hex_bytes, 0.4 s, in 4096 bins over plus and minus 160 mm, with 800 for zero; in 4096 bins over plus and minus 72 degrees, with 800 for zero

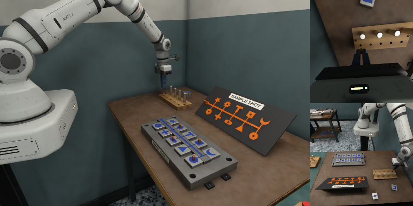R 36 314 979, 1 100 0, 44 0 -90, 6. Base. Camera 400, -2 40 92, 100 4 0

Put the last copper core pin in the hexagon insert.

5D7B667BC800800800FF1800800800
